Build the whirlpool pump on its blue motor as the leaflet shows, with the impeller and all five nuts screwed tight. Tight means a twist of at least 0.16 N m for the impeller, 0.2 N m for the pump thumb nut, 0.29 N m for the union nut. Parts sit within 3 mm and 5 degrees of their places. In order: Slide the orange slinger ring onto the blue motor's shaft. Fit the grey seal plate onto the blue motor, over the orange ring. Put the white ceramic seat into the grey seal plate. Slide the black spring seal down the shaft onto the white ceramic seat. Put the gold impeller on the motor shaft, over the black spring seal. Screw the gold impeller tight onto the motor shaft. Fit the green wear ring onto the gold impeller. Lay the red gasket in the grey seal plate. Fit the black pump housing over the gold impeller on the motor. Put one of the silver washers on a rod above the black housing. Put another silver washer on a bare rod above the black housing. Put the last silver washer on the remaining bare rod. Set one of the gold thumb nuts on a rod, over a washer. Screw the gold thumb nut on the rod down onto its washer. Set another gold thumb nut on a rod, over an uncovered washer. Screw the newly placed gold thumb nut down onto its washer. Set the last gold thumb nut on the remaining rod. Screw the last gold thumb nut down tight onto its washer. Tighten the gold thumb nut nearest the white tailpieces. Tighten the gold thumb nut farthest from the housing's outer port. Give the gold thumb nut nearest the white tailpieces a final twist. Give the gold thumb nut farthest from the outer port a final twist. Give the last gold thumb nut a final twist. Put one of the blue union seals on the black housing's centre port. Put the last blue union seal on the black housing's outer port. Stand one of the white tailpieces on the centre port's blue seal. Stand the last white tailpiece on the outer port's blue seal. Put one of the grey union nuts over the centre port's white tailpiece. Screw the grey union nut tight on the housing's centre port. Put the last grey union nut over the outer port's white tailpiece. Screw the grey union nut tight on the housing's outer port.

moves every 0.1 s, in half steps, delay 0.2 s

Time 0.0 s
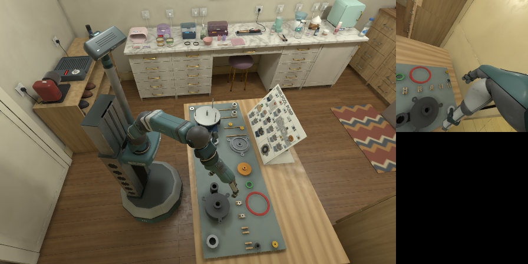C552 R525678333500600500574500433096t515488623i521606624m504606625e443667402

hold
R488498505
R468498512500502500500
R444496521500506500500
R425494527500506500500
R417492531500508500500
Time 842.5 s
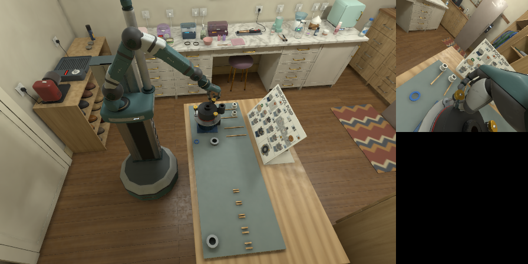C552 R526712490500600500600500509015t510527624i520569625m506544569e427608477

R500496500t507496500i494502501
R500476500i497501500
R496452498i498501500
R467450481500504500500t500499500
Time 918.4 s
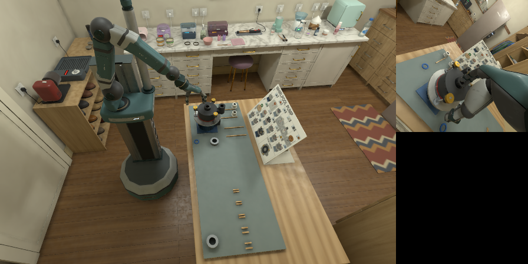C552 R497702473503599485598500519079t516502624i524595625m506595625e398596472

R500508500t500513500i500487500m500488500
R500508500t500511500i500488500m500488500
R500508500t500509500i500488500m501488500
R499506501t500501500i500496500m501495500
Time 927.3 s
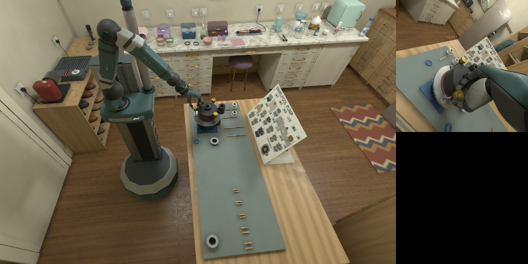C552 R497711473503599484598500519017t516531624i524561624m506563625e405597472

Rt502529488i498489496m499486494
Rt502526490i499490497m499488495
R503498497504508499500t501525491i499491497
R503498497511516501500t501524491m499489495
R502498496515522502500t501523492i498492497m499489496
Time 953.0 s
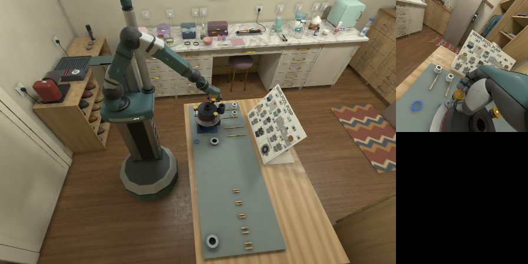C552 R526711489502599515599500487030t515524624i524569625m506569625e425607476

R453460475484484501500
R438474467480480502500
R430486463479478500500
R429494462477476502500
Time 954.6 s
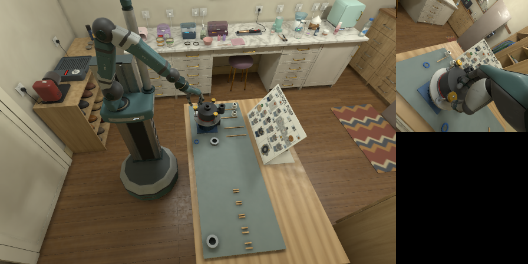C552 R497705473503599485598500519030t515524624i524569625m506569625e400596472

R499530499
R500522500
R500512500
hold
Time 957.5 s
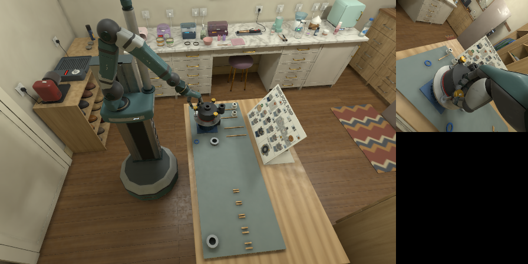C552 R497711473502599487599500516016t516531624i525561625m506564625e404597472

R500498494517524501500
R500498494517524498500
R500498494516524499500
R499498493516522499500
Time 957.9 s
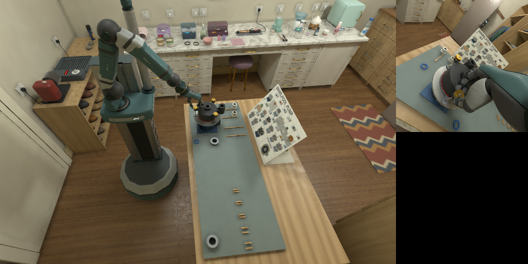C552 R497711473500600495600500503016t514531623i525561625m506564625e404597472

R499498493511520498500t508531486m499481491
R499498493511516498500
R499498496509514498500
R499498496507510499500
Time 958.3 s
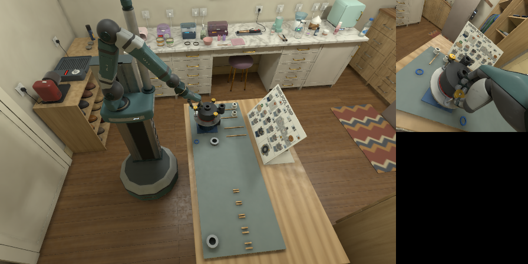C552 R497711472501600508599500485016t512532623i525561625m506564625e404597472

R499498496504508499500
R499498496504508499500t510531486
R499498496504506499500
hold
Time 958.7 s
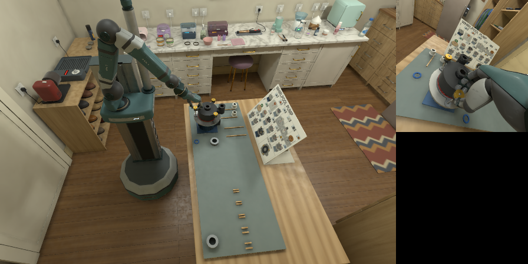C552 R497711472503599513597500477016t511532623i525561625m506564625e404597471

Rt511532485i496484493
hold
hold
Rt512532485
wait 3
Rt513532485i495483493
Rt508519494i497490497m499489496
Rt501502500i500499500m500499500
Rt500498500i501502500m500502500
Rt500497500i501504500m500504500
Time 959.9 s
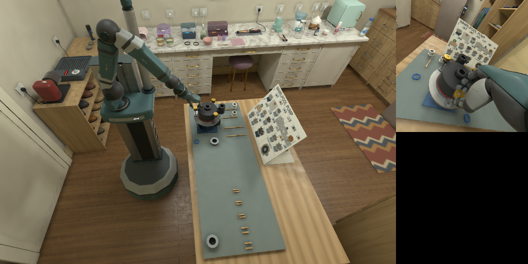C552 R497711472504599514597499475016t512531623i524562625m506564625e404597471

Rt501495500i500506500m500505500
Rt502495500i499506500m500504500
Ri499503500m500501500
Rt502499501i499501500
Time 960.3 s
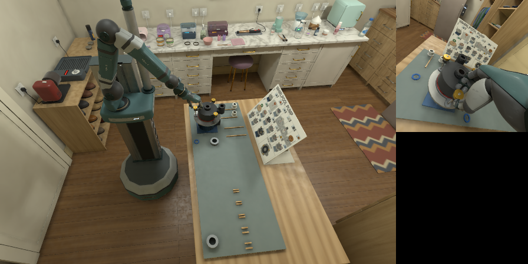C552 R497711472504599515597500475024t512528624i526566625m506568626e404597471

hold
hold
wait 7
R500476500
R504454499
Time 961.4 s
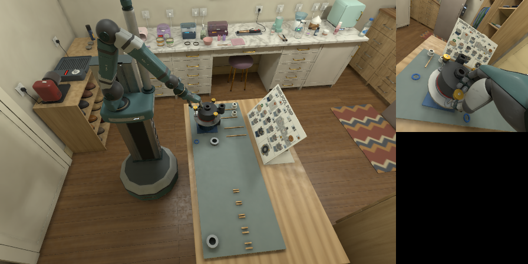C552 R497711472504599515597500475029t514525625i524569625m506569626e404597471

R526450490493492501500
R552460480484484503500
R572476473480478504500
R577488469479476503500
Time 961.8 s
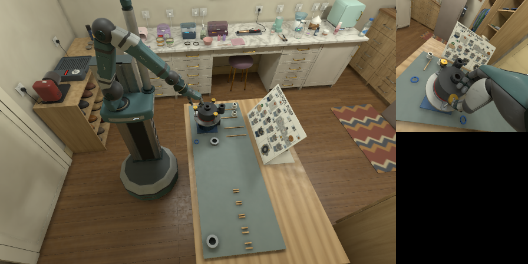C552 R498705471504599514597499476029t515525625i524569625m506569626e400596471

R577494469477474502500
R574496469479474500500
R571504472479476500500
R561512475482478498500
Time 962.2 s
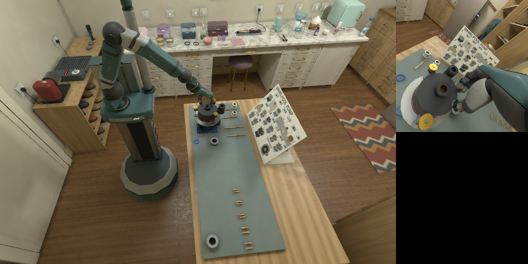C552 R513700465500600499600500492029t515525625i524569625m506569626e412600470

R535522485489488497500
R512528495496496498500
R500518500
hold
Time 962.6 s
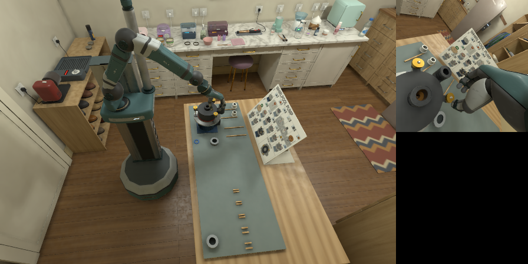C552 R527702459501599485600500510029t515525625i524569625m506569626e423605468

R499500499
hold
hold
hold
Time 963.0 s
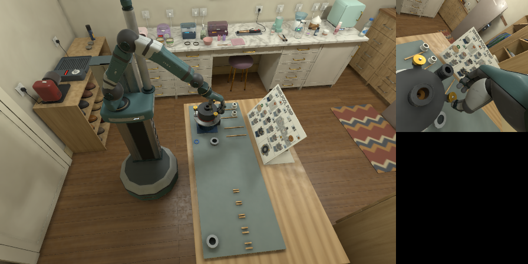C552 R528705459502599484599500510029t515525625i524569625m506569626e424606468

R497514500
R496528498
R499528499
R499522499
R499512499
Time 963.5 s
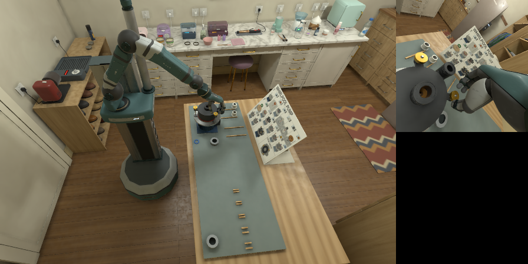C552 R527708458502599484599500510029t515525625i524569625m506569626e425607468

hold
R500500500
hold
Rt501506500i500495500m500495500
hold
Rt500506500i500495500m500494500
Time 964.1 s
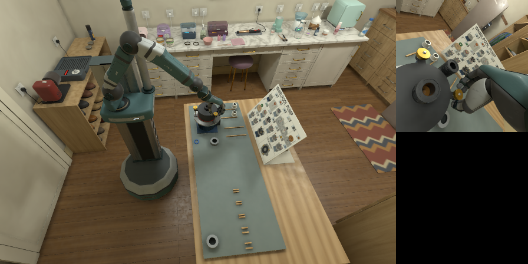C552 R527711458502599484599500510029t515525625i524569625m506569626e427608468

Rt500501500i500495500m500494500
Rt500507498i499497499m500497498
Rt502522492i498491497m500491495
Rt504534485i497485494m499486492
Rt504537483i497483494m499483492
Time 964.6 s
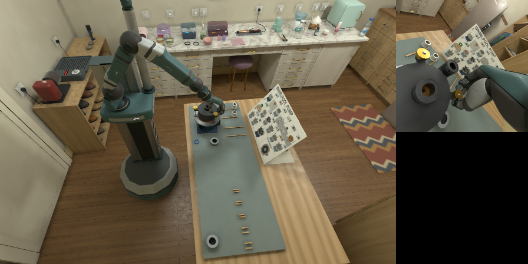C552 R528711458502599484599500510020t515529625i524564626m506563626e427608468

Ri497482493
hold
hold
R500498500501502499500
R501498499503504500500
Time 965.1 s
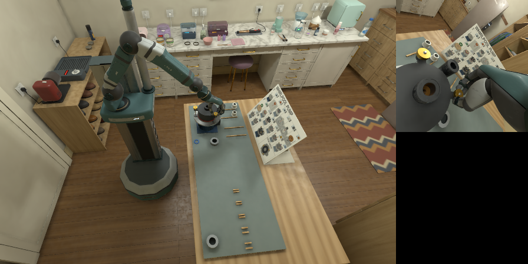C552 R527711458502599484599500510016t515532624i524563625m505562625e427608468

R501498499506508500500
R501498499508512500500
R502498496513518499500
R502498496516522499500
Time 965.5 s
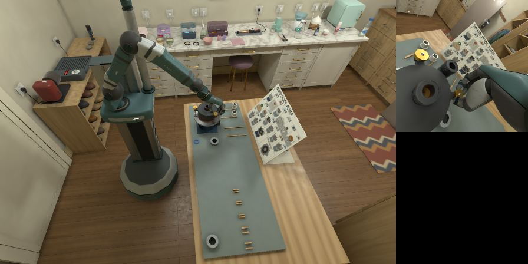C552 R527711458501599487600500506016t515532624i524563625m505562625e427608468

R502498496516524499500
R500498494517524498500
R500498494516522497500
R500498494514520498500
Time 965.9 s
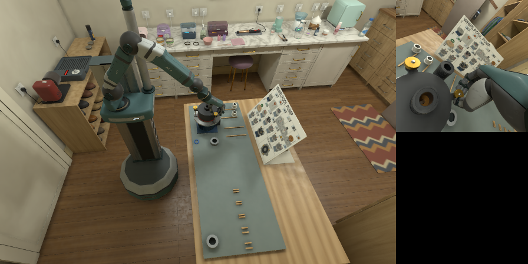C552 R527711458500600499599500490016t512532624i524562625m505563625e427608467

R499498496513518497500
R499498496510516496500t510535483i497484494
R499498496509514498500
R499500496509512498500
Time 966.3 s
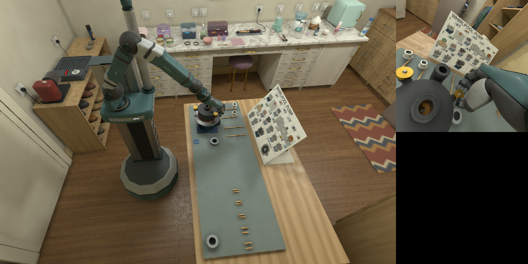C552 R527711458503600508597499476016t510532624i524562625m505563625e426608467

R499500496506510498500t512535484m500482492
R500498497504506499500
R502498496503504500500
R500498497503504500500t513534484i496482493m500483492
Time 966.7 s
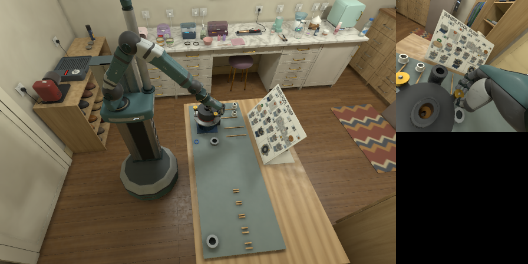C552 R527711458505599513595499468015t510533623i525562625m505563625e426607466

hold
hold
hold
Rt513535483
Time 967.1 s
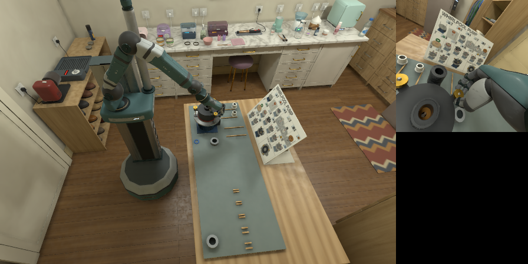C552 R527711458505599514594500467015t511533624i525562625m505562625e426607466

hold
hold
R501498499
Rt511529488i496485494m500487495
Rt505511497i498494498m500495498
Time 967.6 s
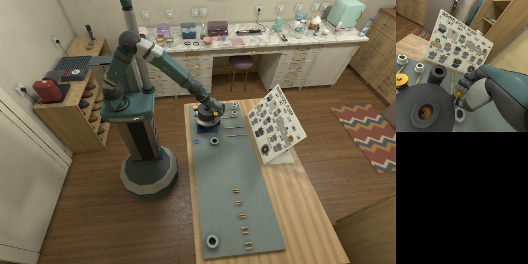C552 R527711458505599514594500467015t512532624i525563625m505562625e426607466

Rt500499500i500501500m500501500
Rt500497500i500503500m500503500
Rt501496500i500505500m500505500
Rt503494500i499506500m501507500
Rt504494500i499504500m501505500
Rt503497500i499501500m501501500
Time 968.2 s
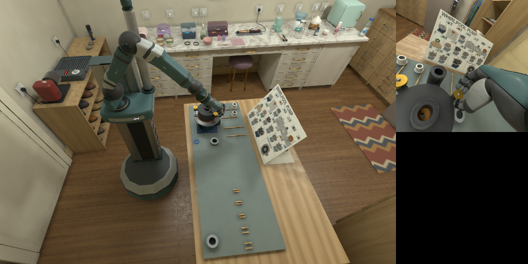C552 R527711458505599515594500467024t511528624i525567625m505566625e426607466

Rt501500500
hold
Rt500501500
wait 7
R500500500496494501500m500501500
R501500501489486502500
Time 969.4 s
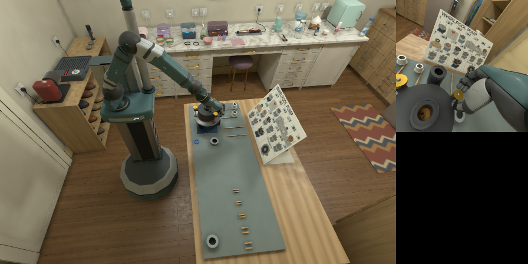C552 R527711458505599515594500466029t515525624i524569625m506569625e426607466

R501500504484478503500
R500498506483474505500
R500498506480472504500
R500500506479470503500
